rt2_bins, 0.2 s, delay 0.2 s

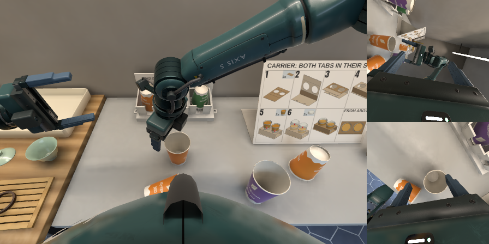R 403 49 166, 16 13 -98, 88 -47 8, 86. L 405 240 293, 30 -95 0, 0 0 100, 110. Base. Head 0 49. Camera 108 0 553, 66 0 -75, 0 -100 0

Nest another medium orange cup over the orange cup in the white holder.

0 108 130 121 122 134 154 57 128 128 128 128 128 128 0 128 128 128 128 128
